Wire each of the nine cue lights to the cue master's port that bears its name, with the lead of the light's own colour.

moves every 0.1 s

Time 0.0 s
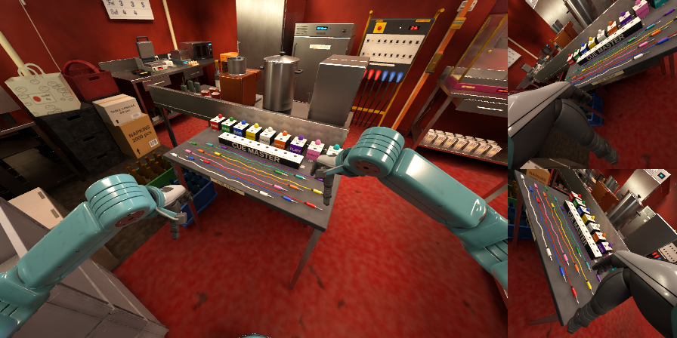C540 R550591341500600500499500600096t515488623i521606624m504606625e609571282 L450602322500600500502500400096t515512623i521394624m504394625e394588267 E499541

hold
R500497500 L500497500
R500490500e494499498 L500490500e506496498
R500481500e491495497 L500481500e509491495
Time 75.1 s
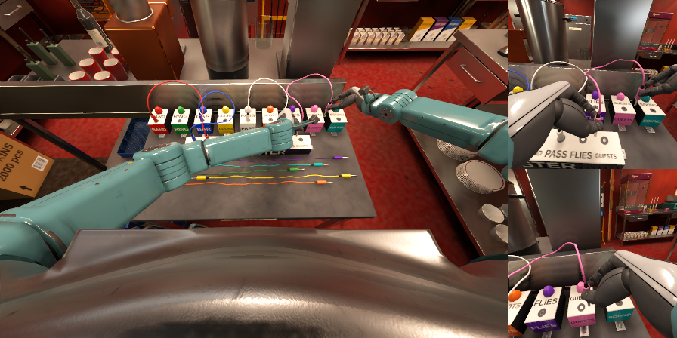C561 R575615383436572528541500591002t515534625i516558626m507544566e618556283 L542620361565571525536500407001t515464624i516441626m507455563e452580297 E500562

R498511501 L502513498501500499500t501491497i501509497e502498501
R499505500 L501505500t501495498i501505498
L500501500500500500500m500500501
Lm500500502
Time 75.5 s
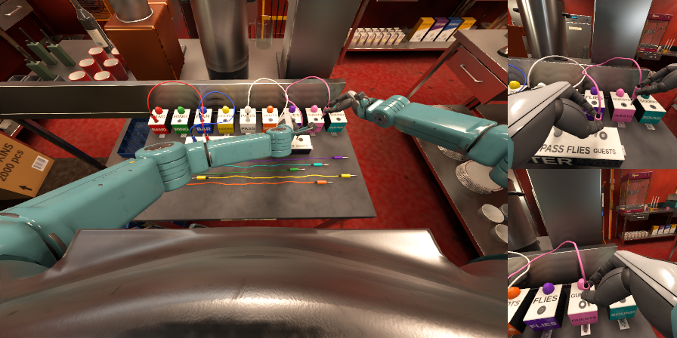C561 R574618383436571529541500591002t515534625i516558626m507544566e617557284 L543623360566570525536500407001t516465624i516440625m507455563e453580298 E500562

hold
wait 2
L499500500
hold
hold
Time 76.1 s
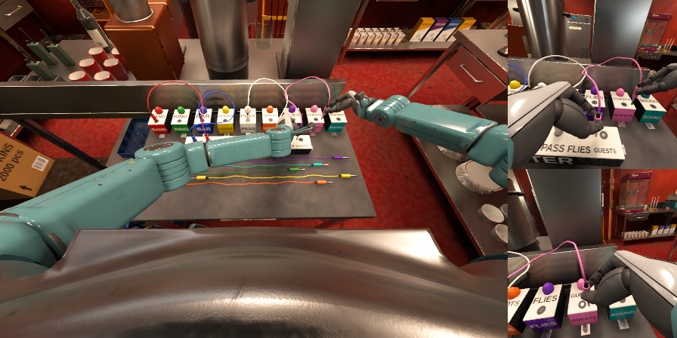C561 R574618384436571529541500591002t515534625i516558626m507544566e617557284 L543623360566571525536500407001t516465624i516440625m507455565e453580298 E500562

R499500501 L501500500
R494501503502500500500 L507501502502500501500
R489503505503500500500 L514502505503500502500
R490505505503500500500 L514504504503500501500
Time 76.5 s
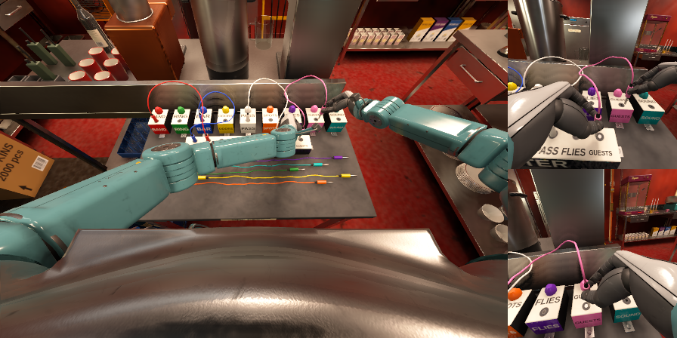C561 R571619385436570530541498591002t515534625i516558626m507544566e615560284 L546624362565571527535503407001t516465624i516440625m507455565e457579297 E500562

R493506504 L509505503502500501500
R496507502 L503507502
R498508500 L501507501501500500500
R500509500 L500509500
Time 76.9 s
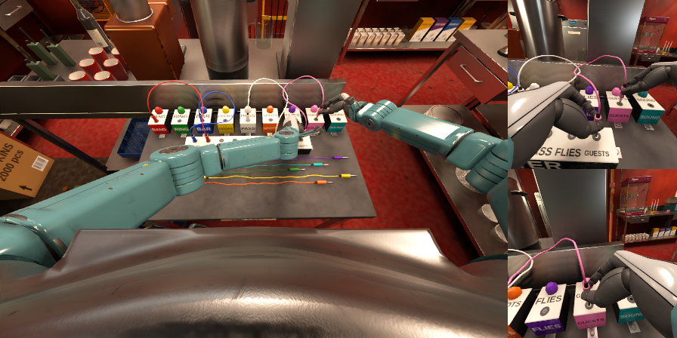C561 R570622386436570531541497591002t515534625i516558626m507544566e613563285 L548627362565571529536505407001t516465624i516440625m507455565e461580295 E500562

R500509500 L500510499
R500506500 L500507499
L500503500
Rt501509498i502491497 Lt499494499m500500501
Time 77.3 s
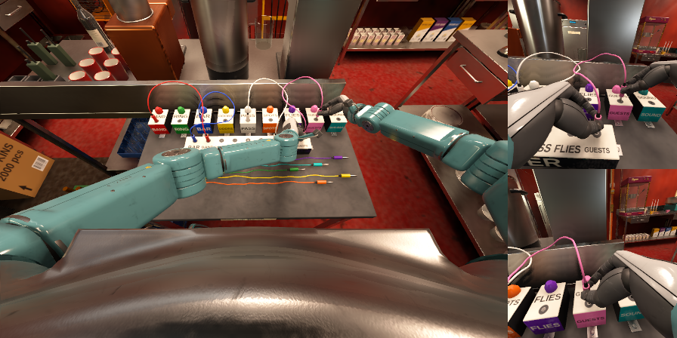C561 R570624386436570531541496591002t516534625i516558626m507544566e612565285 L548629362565571529535505407001t517464624i516440625m507455565e462581295 E500562

Ri502490497m500500499 Lt499493498i500507498
Rt501508498i501492498 Lt499494499i500506499m499500500
Rt500503499i500498499 Lt500498499i500502499m500500499
Rt499499500i499501500m500500501 Lt500501500i501500500
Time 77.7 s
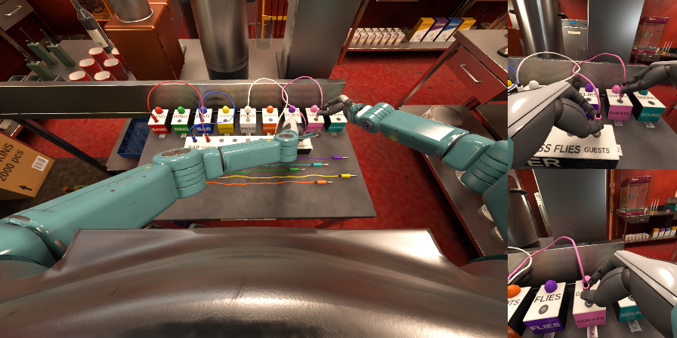C561 R570624386436570531541496591003t516534625i516559626m507544565e612565285 L548629362565571529535505407002t516465624i516440625m507456565e462581295 E500562

Rt500498500i500501500m500500501 Lt500502500i500499500
Rt500498500i500502500 Lt500502500i500498500
Rt500497500i500502500 Lt500503500i500497500
Rt500495499i499507499m500500501
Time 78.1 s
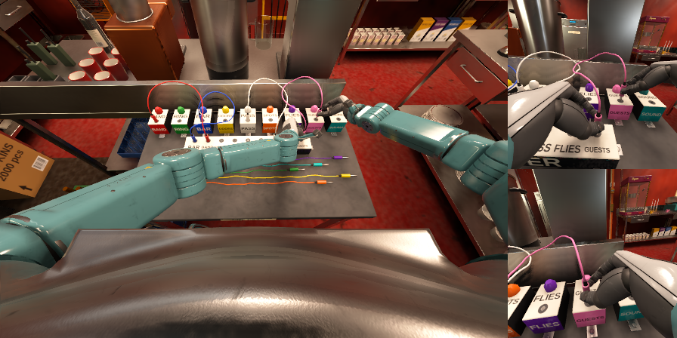C561 R570624386436570531541497591007t516531625i516561626m507544566e612565285 L548629362565571529536505407006t516468624i516437626m507456565e462581294 E500562

Rt499497499i499505499m500499504 Lt500502500m500500502
Rt499499500m500499505 Lt499502500i499499500m500501505
Ri499500500m500500505 Lm499501504
R499499500i500499500m499500504 L500498500
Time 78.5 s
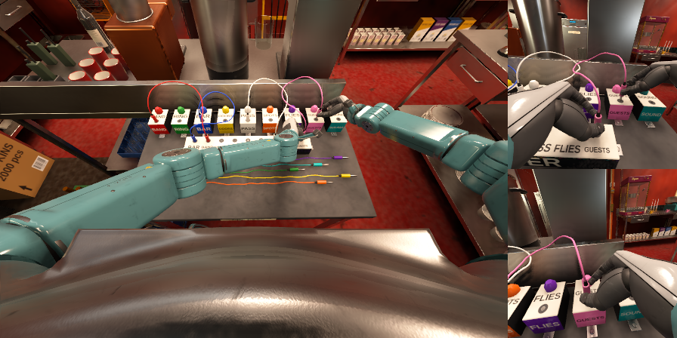C561 R570624386436570531541497591011t515529625i515565626m507543571e612565285 L548629362565571529536505407008t516470624i515436626m506457569e462581294 E500562

R499492501498500500500 L501492501497500499500m500500502
R498486502496500500500m500500502 L501487503495500498500m500500502
R499489501 L501490502t500501500m500500502
R499496500 L500496501m500500502
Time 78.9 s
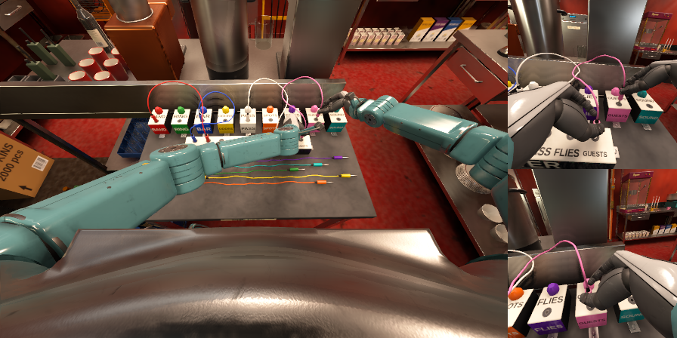C561 R569621386436571529541500591010t515529625i515565626m507543573e613561286 L548625363566571525536500407009t515470624i515436626m506457571e461579296 E500562

Lm500500502
L500500500m500500502
Rt500504500i500497500 Lt500498500i500504500m500500503
Rt500506500i500495500 Lt500496500i501506500
Rt500506500i500495500 L500500500t500496500i501506500
